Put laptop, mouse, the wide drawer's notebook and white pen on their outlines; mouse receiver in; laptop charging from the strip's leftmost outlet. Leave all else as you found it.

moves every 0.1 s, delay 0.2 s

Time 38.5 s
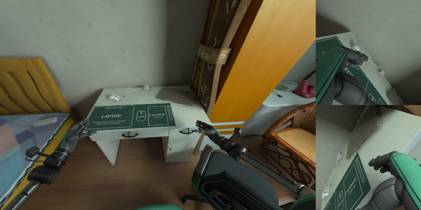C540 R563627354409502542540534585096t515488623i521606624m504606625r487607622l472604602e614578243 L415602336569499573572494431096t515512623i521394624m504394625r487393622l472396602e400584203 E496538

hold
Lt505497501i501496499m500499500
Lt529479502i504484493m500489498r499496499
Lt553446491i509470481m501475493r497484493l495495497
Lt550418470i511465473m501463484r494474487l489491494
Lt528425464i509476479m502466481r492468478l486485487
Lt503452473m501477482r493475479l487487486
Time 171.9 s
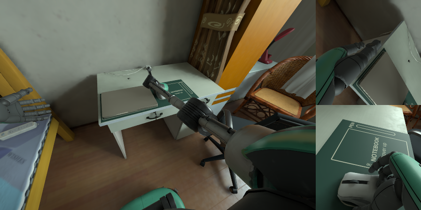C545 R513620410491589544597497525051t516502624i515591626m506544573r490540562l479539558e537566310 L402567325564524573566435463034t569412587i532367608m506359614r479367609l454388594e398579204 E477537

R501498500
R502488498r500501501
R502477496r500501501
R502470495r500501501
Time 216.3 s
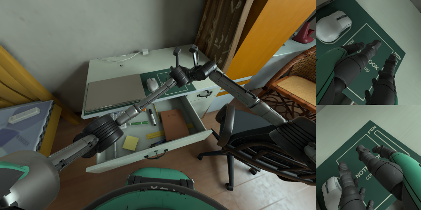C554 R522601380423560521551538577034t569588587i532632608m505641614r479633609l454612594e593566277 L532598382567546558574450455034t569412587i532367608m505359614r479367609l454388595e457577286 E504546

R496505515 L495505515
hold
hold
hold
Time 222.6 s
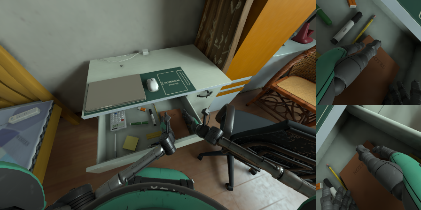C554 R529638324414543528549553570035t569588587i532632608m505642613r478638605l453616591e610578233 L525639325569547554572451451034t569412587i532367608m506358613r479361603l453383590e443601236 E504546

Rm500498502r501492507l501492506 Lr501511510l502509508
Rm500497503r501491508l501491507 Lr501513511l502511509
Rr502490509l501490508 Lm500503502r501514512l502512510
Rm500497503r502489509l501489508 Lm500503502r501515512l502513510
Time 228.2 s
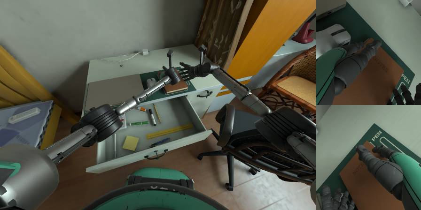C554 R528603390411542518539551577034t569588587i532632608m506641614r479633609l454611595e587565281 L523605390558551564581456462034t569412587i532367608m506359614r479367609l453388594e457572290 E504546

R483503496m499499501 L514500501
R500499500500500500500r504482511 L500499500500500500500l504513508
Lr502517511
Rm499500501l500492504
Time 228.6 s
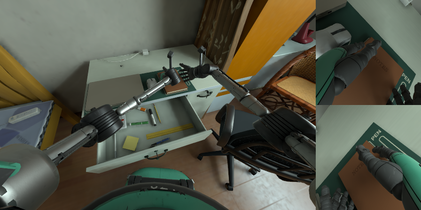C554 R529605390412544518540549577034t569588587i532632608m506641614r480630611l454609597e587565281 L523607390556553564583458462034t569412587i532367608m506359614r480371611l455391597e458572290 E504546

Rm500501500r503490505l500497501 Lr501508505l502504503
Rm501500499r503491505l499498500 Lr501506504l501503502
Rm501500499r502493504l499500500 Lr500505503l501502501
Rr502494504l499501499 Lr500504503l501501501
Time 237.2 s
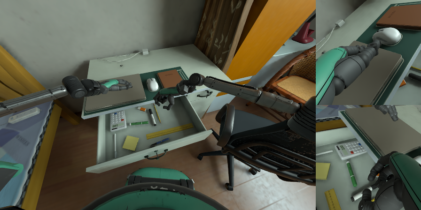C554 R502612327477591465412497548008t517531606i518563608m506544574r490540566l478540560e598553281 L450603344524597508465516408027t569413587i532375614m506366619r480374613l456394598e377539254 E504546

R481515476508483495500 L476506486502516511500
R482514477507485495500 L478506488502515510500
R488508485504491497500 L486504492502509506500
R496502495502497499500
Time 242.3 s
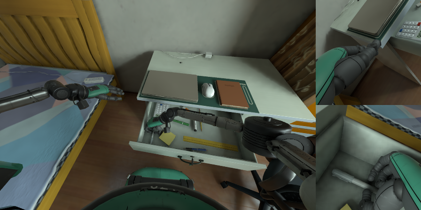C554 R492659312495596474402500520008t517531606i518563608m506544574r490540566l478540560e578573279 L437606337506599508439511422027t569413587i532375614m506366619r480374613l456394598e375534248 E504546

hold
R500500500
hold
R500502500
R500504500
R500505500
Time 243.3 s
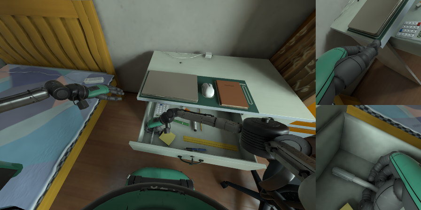C554 R492659312495597475402500520008t518531606i518563608m506544574r490540566l478540560e578574279 L437606337506599508439511422027t569413587i532375614m506366619r480374613l456394598e375534248 E504546

hold
hold
Rt500505500i501496500
Ri501495500
hold
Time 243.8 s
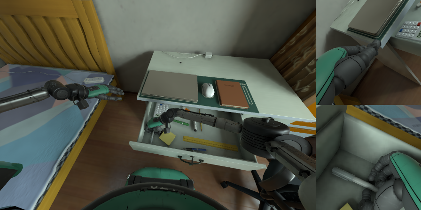C554 R491659312495597474402500520008t518531607i518563608m506544574r490540566l478540560e578574279 L437606337506599508439511422027t569413587i532375614m506366619r480374613l456394598e375534248 E504546

Ri500495500
Rt500501500i500495500
R500501499t500499500i500499500
Rt500499499i500499499m500500499r500500499
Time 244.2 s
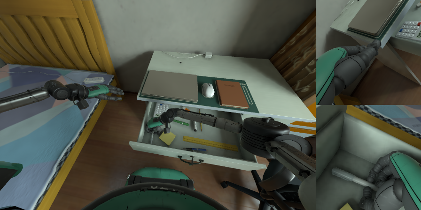C554 R491659312495597474402500520000t518535607i518558608m506544574r490540566l478540560e578574279 L437606337506599508439511422027t569413587i532375614m506366619r480374613l456394598e375534248 E504546

Rt501502498i501497498m500500497r500500497l501500498
Rt501504497i501495497
R501501500m500500497r500500497l501500497
Rt500506498i501495498m500500497r500500497
R500501500m500500497l501500498
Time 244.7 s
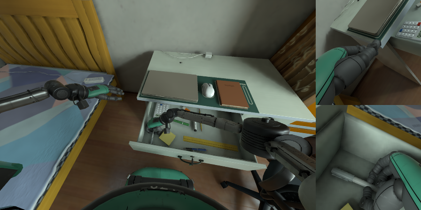C554 R491659312495597474402500520000t518535605i519556607m506544572r490540564l479540558e578574279 L437606337506599508439511422027t569413587i532375614m506366619r480374613l456394598e375534248 E504546

Rm500500497r500500497l500500498
R500501499m500500497l500500498
Rm500500497r500500497l500500498
hold
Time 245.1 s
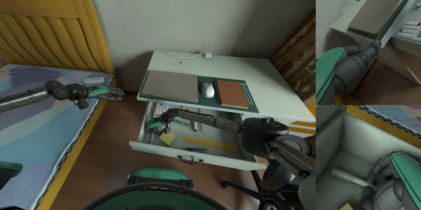C554 R491659312495597475402500520000t518536605i519555607m507544568r490540561l479540555e578574279 L437606337506599508439511422027t569413587i532375614m506366619r480374613l456394598e375534249 E504546

Rm500500497r500501497l500501498
hold
hold
R500492499m500501499r500501499l500501499
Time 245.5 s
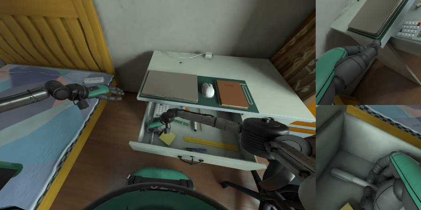C554 R492659312495597475402500520000t518536605i519556607m507544564r490541557l478541552e578574279 L437606337506599508439511422027t569413587i532375614m506366619r480374613l456394598e375534249 E504546

R500482499
R500475501i501494497m500501499r500501499l500501499
R500477500
R499485500
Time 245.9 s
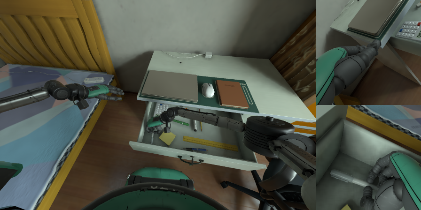C554 R492653312495597475402500520000t518536606i519556607m507545563r490542556l478542551e581571279 L437606337506599508439511422027t569413587i532375614m506366619r480374613l456394598e375534248 E504546

R500494500r499501499
hold
hold
hold
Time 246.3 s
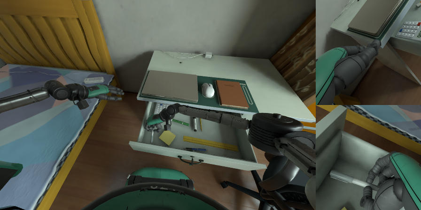C554 R492650312495597475402500520000t518536606i520555607m507545563r490542556l478542551e582569280 L437606337506599508439511422027t569413587i532375614m506366619r480374613l456394598e375534248 E504546

hold
hold
R500501500
hold
R500500500
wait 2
R505489500500504500500
R510477500500508500500
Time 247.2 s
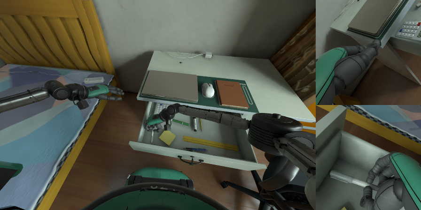C554 R492650312495597474402500520000t518536606i520555607m507545563r489543556l478542551e582570280 L437606337506599508439511422027t569413587i532375614m506366619r480374613l456394598e375534248 E504546

R516463500500513500500e533475499
R521455500500517500500
R527454501500519500500
R529460500499520500500
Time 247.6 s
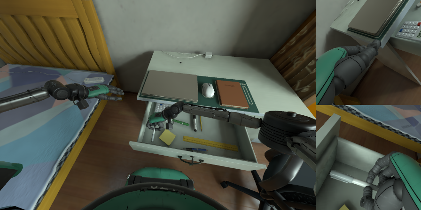C554 R496639312492597476406500533000t518536606i520555607m507545563r489543556l478542551e594561279 L437606337506599508439511422027t569413587i532375614m506366619r480374613l456394598e375534248 E504546

R528471501499520500500
R525481501498520499500
R525487501498520499500
R526490501498519500500
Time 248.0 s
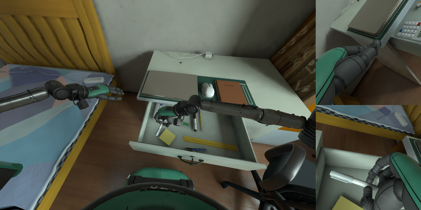C554 R508624313485597479419500558000t518536606i520555607m507545563r489543556l478542551e608554271 L437606337506599508439511422027t569413587i532375614m506366619r480374613l456394598e375534248 E504546

R528491501499519500500
R529492501499520499500
R529492502498520499500t502505498
R528493502498519499500
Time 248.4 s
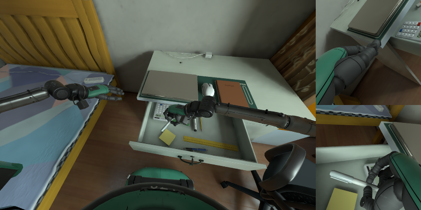C554 R518620314480596482438502578000t518536606i520555607m507545563r489543556l478542551e616551262 L437606337506599508439511422027t569413587i532375614m506366619r480374613l456394598e375534248 E504546

R528492501499519500500
R528492501499520499500
R529492501499520499500
R528492502499519499500
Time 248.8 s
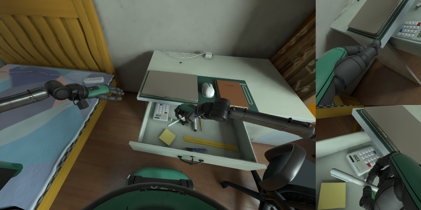C554 R530617314476596486463504593000t519536606i520555607m507545563r489543556l478542551e622549253 L437606337506599508439511422027t569413587i532375614m506366619r480374613l456394598e375534248 E504546

R529492502499519500500
R528493502498520500500
R528493503498520499500
R528494504499519499500
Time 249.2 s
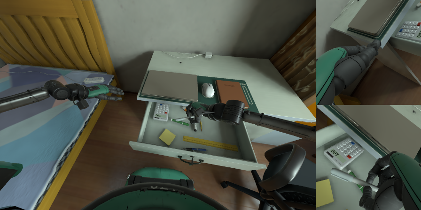C554 R542614316474596492490506599000t519536606i520555607m507545563r489543556l478542551e625545246 L437606337506599508439511422027t569413587i532375614m506366619r480374613l456394598e375534248 E504546

R533494508499519500500
R538495510499520501500
R542496513499520501500
R543497515498519501500
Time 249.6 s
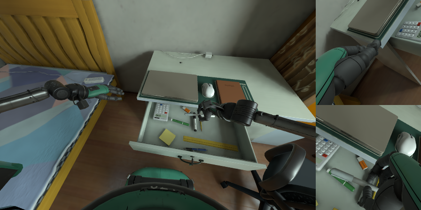C554 R555611318472596497518508598000t519536606i520555607m507545563r489543556l478542551e628541241 L437606337506599508439511422027t569413587i532375614m506366619r480374613l456394598e375534248 E504546

R543498517498519501500
R543498518499520501500
R542498518499520500500e501495500
R542498518499520500500e501494502
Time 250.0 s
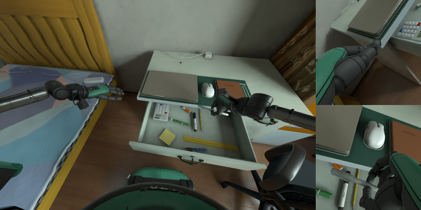C554 R572610325471596503545511589000t519536606i520555607m507545563r489543556l478542551e629538238 L437606337506599508439511422027t569413587i532375614m506366619r480374613l456394598e375534248 E504546

R542497518499519501500e500497503
R543498517499519501500
R543498517499520501500
R542497518499520501500
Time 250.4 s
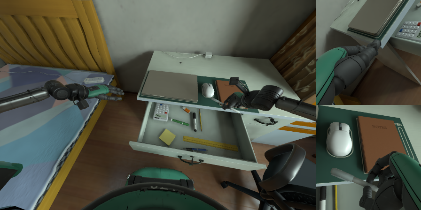C554 R590609333471595510567513573000t519536606i520555607m507545563r489543556l478542551e629537239 L437606337506599508439511422027t569413587i532375614m506366619r480374613l456394598e375534248 E504546

R541497518499520501500
R542498517499520500500
R542498517499519501500
R542498518499519501500
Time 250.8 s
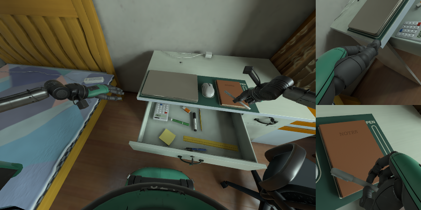C554 R607609341473595516585515550000t519536606i520555607m507545563r489543556l478542551e627538242 L437606337506599508439511422027t569413587i532375614m506366619r480374613l456394598e375534248 E504546

R541499518499520501500
R539501518499520500500
R534506519499520501500
R530511521500520501500e485509530
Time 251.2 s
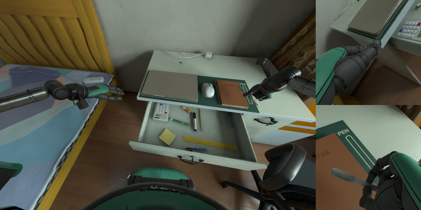C554 R625608348477595521595518524000t519536606i520555607m507545563r489543556l478542551e625542250 L437606337506599508439511422027t569413587i532375614m506366619r480374613l456394598e375534248 E504546

R525518522500519501500
R521520522500519501500
R516519517500516501500
R511513513501512500500
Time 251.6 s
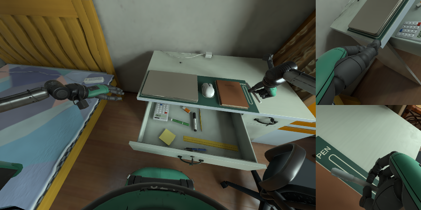C554 R637614357481595526598520497000t519536606i520555607m507545563r489543556l478542551e617546263 L437606337506599508439511422027t569413587i532375614m506366619r480374613l456394598e375534248 E504546

R506507507501506500500
hold
hold
R500500500500500499500
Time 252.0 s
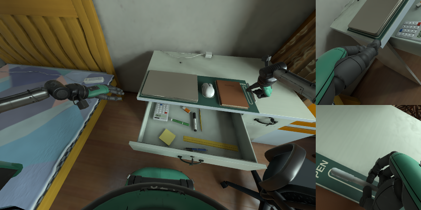C554 R641619362484594529596522483000t519536606i520555607m507545563r489543556l478542551e612549269 L437606337506599508439510422027t569413587i532375614m506366619r480374613l456394598e375534248 E504546

hold
hold
R499503500500501500500
R499507501500503500500
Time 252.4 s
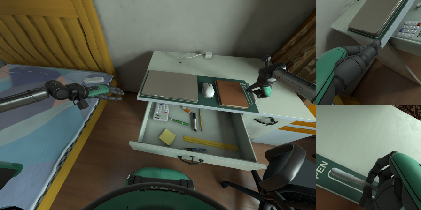C554 R641619362484594529596521483000t519536606i520555607m507545563r489543556l478542551e612549270 L437606337506599508439511422027t569413587i532375614m506366619r480374613l456394598e375534248 E504546

R499510501500503500500
R499509501500503500500
R500506501
hold
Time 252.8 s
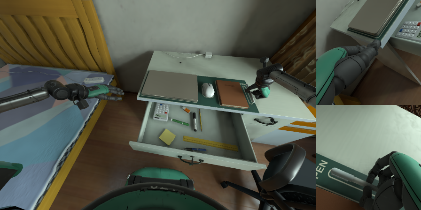C554 R641622363485594529596521480000t519536606i520555607m507545563r489543556l478542551e609550272 L437606337506599508439511422027t569413587i532375614m506366619r480374613l456394598e375534248 E504546

hold
R499499500
hold
R500502500
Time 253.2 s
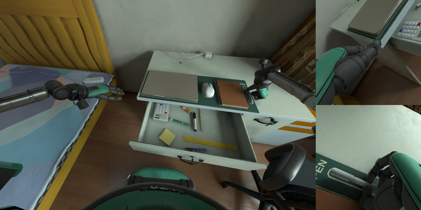C554 R641623363486594530595521479000t519536606i520555607m507545563r489543556l478542551e609551272 L437606337506599508439511422027t569413587i532375614m506366619r480374613l456394598e375534248 E504546

R500504500
R500505500
R500504499
R500499500
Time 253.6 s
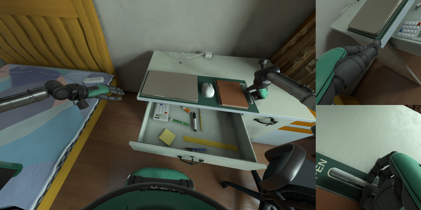C554 R641624363486594530595521479000t519536606i520555607m507545563r489543556l478542551e608551273 L437606337506599508439511422027t569413587i532375614m506366619r480374613l456394598e375534248 E504546

R500499500
hold
hold
hold
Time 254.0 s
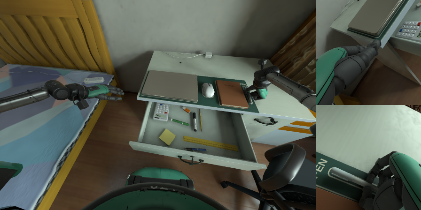C554 R641624363486594530595521479000t519536606i520555607m507545563r489543556l478542551e608551272 L437606337506599508439510422027t569413587i532375614m506366619r480374613l456394598e375534248 E504546

hold
R500500499t500504498i500496498
Rt500501499i500499499
Rt500499500i500501500
Rt500499500i500501500
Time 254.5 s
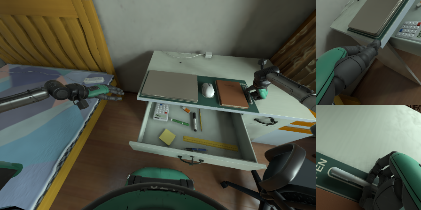C554 R641624363486594530595521479000t519535606i519555607m507545563r489543556l478542551e608551272 L437606337506599508439511422027t569413587i532375614m506366619r480374613l456394598e375534248 E504546

Rt500498500i500502500
Rt500497500i500502500
Rt500496500i500504499
Rt500496501i500503500
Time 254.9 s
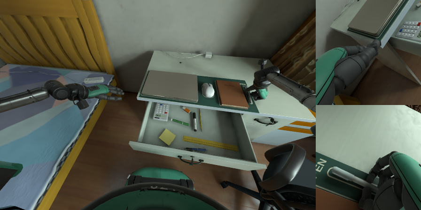C554 R641624363486594530595521479003t519533606i519558608m507545563r489543556l478542551e608551272 L437606337506599508439511422027t569413587i532375614m506366619r480374613l456394598e375534248 E504546

Rt500497500
Rt500497500
hold
hold
hold
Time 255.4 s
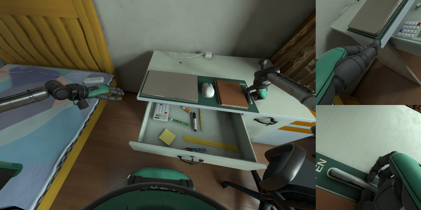C554 R641624363485594530595521479009t519529605i519561607m507545563r489543556l478542551e608551272 L437606337506599508439511422027t569413587i532375614m506366619r480374613l456394598e375534248 E504546

R499488499t500500501
R499476498
R500469497500500500500t500502501i500502500m500499503r500499502l500499502
R500471497t499502500i499502500m500499506r500499503l500499503
R500482498t499502500m500500507r500498507l501498505
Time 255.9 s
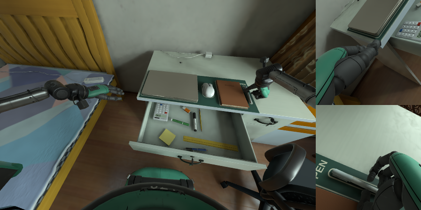C554 R641618362486594530595521479009t519529606i519561608m507545563r489543556l478542551e612548270 L437606337506599508439510422027t569413587i532375614m506366619r480374613l456394598e375534248 E504546

R500493499m500500506l501499503
Rm500500505l501498504
Rm500499504r500500502
Rr500500502l501499503
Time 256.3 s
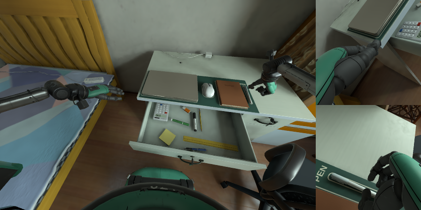C554 R641612361485594530595521479007t518531607i518562608m507544571r490540562l478540556e613547268 L437606337506599508439511422027t569413587i532375614m506366619r480374613l456394598e375534248 E504546

R497499493501497498500r500500502
R493499484503493495500r500500502
R489500473504489492500
R484500465505487490500
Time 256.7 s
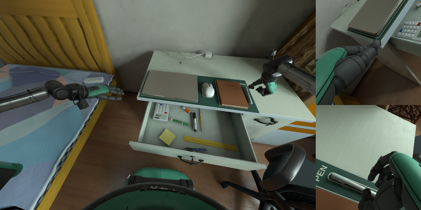C554 R640611360487594530596520482007t518531607i518563608m507543574r490540565l479539559e617546263 L437606337506599508439510422027t569413587i532375614m506366619r480374613l456394598e375534248 E504546

R482500462506485490500
R481500461506484489500
R482500462506484489500
R481501461505484489500
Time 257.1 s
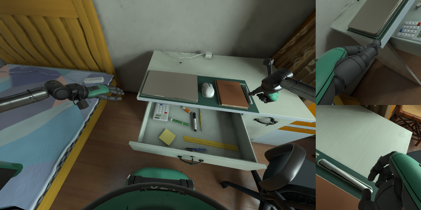C554 R634611346494593536600506502007t518531607i518563608m507543574r490540566l479539559e626542245 L437606337506599508439511422027t569413587i532375614m506366619r480374613l456394598e375534248 E504546

R482501461505484490500
R482501461506484490500
R482501462506484489500
R482501462505484489500
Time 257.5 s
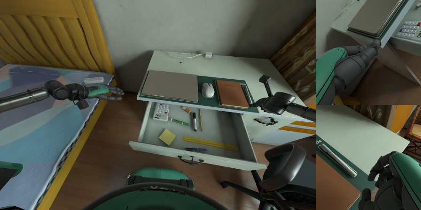C554 R627611330500591543596489524007t518531607i518563608m507543574r490540566l479539559e630533230 L437606337506599508439511422027t569413587i532375614m506366619r480374613l456394598e375534248 E504546

R482501462505485489500
R483501462506484489500
R483501461506484489500e498485480
R483501461506484489500e498486482
